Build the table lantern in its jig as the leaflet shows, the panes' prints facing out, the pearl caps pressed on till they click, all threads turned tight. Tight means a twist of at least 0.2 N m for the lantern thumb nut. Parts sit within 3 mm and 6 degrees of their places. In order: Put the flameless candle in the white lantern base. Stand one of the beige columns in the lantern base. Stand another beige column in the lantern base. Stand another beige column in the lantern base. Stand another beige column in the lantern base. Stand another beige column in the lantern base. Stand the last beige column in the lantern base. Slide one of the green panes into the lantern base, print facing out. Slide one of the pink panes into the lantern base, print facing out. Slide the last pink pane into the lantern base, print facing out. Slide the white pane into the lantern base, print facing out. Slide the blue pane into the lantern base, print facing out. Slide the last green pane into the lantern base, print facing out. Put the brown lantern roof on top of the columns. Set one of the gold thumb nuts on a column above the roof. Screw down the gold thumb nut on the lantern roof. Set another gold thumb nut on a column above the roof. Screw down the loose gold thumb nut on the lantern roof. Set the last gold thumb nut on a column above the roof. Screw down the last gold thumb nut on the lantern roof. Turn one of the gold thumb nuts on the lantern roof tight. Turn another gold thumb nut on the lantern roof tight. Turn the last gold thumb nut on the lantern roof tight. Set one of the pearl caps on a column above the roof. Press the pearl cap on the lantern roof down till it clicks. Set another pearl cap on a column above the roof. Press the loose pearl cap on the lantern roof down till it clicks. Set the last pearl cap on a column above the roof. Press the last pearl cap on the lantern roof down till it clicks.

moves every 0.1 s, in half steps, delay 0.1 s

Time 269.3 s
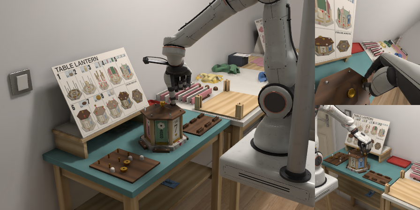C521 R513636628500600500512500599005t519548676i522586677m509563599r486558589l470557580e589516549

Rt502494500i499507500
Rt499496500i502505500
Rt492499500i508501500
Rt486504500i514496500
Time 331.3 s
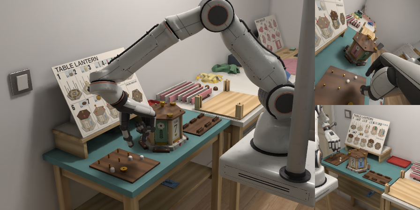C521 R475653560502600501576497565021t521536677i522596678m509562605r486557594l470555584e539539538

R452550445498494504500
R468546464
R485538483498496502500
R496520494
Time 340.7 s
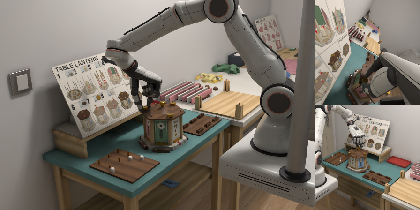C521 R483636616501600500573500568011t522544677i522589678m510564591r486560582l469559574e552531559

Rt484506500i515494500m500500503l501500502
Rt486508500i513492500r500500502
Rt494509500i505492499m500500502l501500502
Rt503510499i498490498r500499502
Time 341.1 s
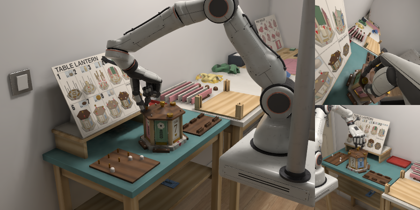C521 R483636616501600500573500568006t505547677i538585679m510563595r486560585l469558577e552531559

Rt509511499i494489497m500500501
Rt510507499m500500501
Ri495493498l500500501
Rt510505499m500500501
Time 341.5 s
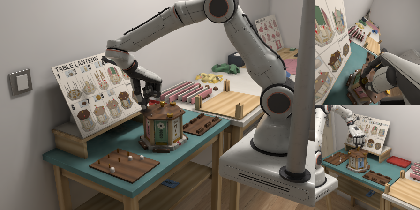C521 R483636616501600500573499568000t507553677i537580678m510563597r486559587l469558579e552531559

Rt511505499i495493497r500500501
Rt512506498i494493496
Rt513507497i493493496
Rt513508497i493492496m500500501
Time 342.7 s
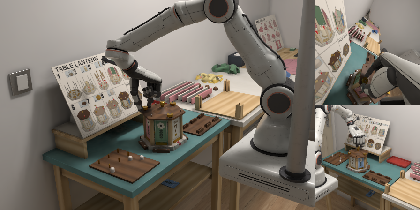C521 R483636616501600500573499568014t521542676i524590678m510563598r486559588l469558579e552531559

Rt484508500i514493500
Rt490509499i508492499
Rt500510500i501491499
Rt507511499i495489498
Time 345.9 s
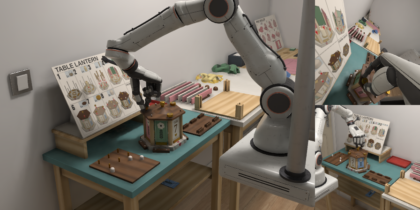C521 R483636616501600500573500568006t513547677i528585679m510563598r486559588l469558579e552531559

Ri497489497
Rt505500500i498500500
Rt503497500i499503500
Rt501496499i500503499
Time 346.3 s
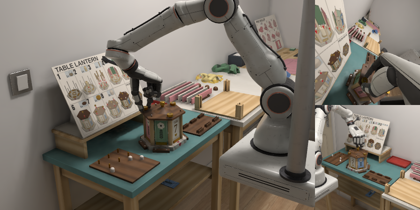C521 R484636616501600500573499568010t521545677i522588679m510563598r486559588l469558579e552531559

Rt497497499i503502499
Rt490500500i510499500
Rt484505500i514495500
Rt485509500i514492500
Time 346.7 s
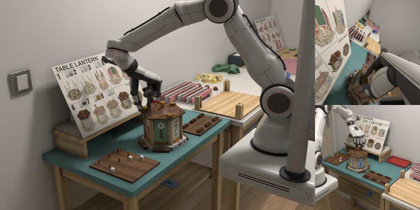C521 R483636616501600500573499568014t517542676i527590678m510563598r486559588l469558579e552531559

Rt492509500i507492500
Rt502510500i500491499
Rt508511499i494489498
Rt509510499i494489497
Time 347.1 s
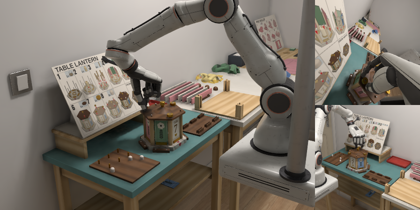C521 R483636616501600500573500568000t505553677i539580678m510563598r486559588l469558579e552531559

Rt510506499i495492497
Rt510506499i495493497
Rt511506499i495493497
Rt511507498i494493497
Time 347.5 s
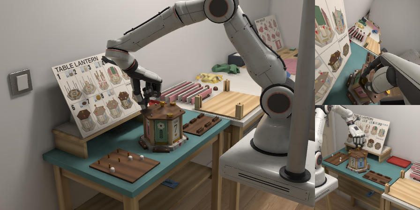C521 R483636616501600500573499568000t508551677i535582679m510563598r486559588l469558579e552531559

Rt512507497i494492496
Rt512508497i493491496
Rt512509496i494490496
Ri495490497
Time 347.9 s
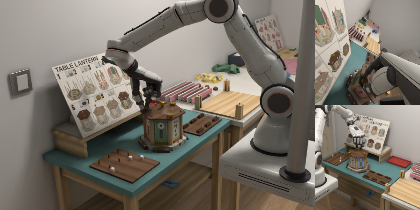C521 R484636616501600500573499568006t516547677i527585679m510563598r486559588l469558579e552531559

Rt508511497
Rt502498500i498502500
Rt501495500i499505500
Rt499496500i502504500
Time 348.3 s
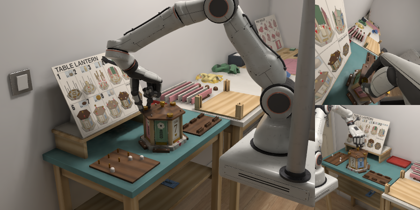C521 R483636616501600500573499568009t521545677i522587679m510563598r486559588l469558579e552531559

Rt493498500i508502500
Rt486503500i513497500
Rt484508500i515493500
Rt489509500i510492499
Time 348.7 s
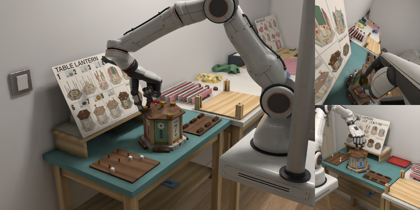C521 R483636616501600500573499568013t514542677i530590679m510563598r486559588l469558579e552531559

Rt498509500i502491499
Rt506511499i496490498
Rt509511498i494489497
Rt509506500i495492498
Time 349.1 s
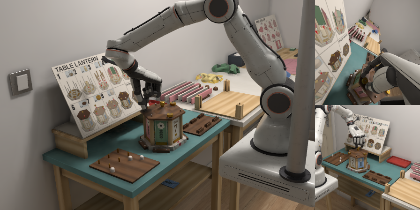C521 R483636616501600500573500568000t506553677i538580678m510563598r486559588l469558579e552531559

Rt509505499i495493497
Rt510505499i495493497
Rt511506498i494493497
Rt512507498i494493497
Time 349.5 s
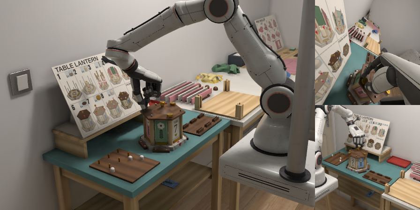C521 R483636616501600500573499568000t508551677i534582679m510563598r486559588l469558579e552531559

Rt513507497i493492496
Rt513509497i494491496
Rt512510497i495490496
Rt510512497i497489497
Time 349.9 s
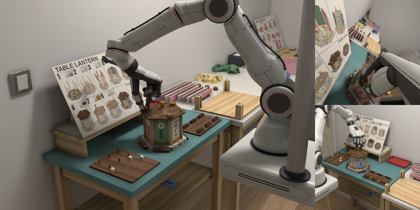C521 R484636616501600500573499568008t516546677i525586679m510563598r486559588l469558579e552531559

Rt504499500i497500500
Rt502496500i499503500
Ri501503499
Rt496498499i505502499
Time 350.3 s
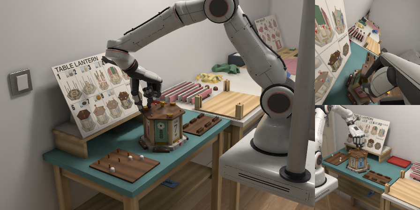C521 R483636616501600500573499568012t521543677i522589679m510563598r486559588l469558579e552531559

Rt488502500i511499500
Rt484506499i515495500
Rt486508500i513492500
Rt494509500i505492500
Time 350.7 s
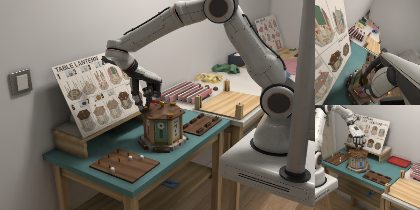C521 R483636616501600500573499568010t510544677i533588678m510563598r486559588l469558579e552531559

Rt503510500i498490499
Rt508511499i494488497
Rt510507499i495491497
Rt510506499
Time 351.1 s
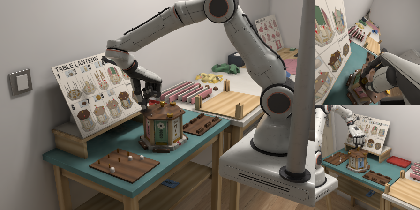C521 R483636616501600500573500568000t505553677i538580678m510563598r486559588l469558579e552531559

Rt510505499i495493497
Rt510506499i494493497
Rt511506498i493493497
Rt512507497i493492496
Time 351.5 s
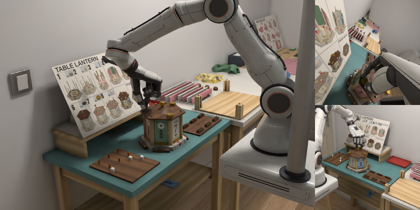C521 R483636616501600500573499568002t510550677i533583679m510563598r486559588l469558579e552531559

Rt513508497i494491496
Rt512509497i495490496
Rt510511497i496490497
Rt505499500i497500500
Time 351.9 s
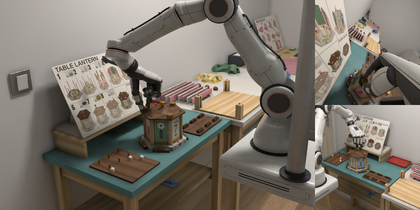C521 R484636616501600500573499568007t518547677i525586678m510563598r486559588l469558579e552531559

Rt503497500i499503500
Rt501495500i500504500
Rt497497499i502503499
Rt491500500i509500500
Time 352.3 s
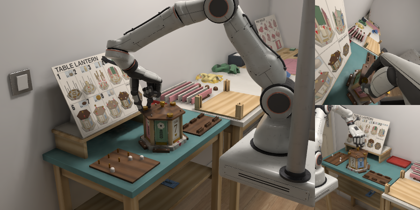C521 R483636616501600500573499568012t522543677i522589679m510563598r486559588l469558579e552531559

Rt485505500i514496500
Rt485508500i515493500
Rt491508500i508492500
Rt500509500i501491499
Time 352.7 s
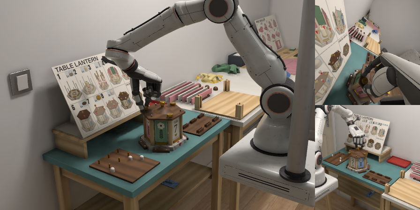C521 R483636616501600500573500568005t505547677i539585678m510563598r486559588l469558579e552531559

Rt507511499i495489498
Rt509511499i494489497
Rt509506499i495492497
Rt509506499i495493497
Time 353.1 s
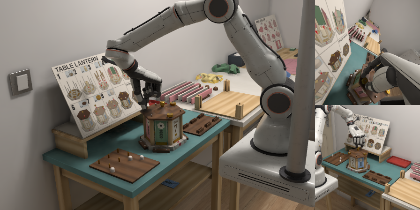C521 R483636616501600500573499568000t506553677i537580679m510563598r486559588l469558579e552531559

Rt511505499i495493497
Rt512506498i494493497
Rt512506497i493493496
Rt513508497i493492496
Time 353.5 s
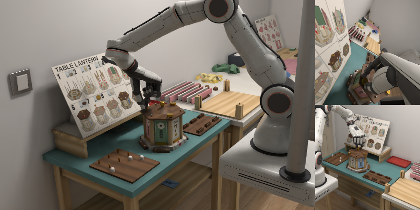C521 R483636616501600500573499568001t509550677i534582679m510563598r486559588l469558579e552531559

Rt513509497i494491496
Ri495490497
Rt509512497
Rt503499500i498501500
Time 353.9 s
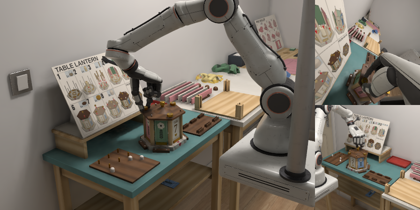C521 R484636616501600500573499568008t520546677i523587679m510563598r486559588l469558579e552531559

Rt501496500i500503500
Rt499496499i501503499
Rt494498499i506501499
Rt487502500i512498500
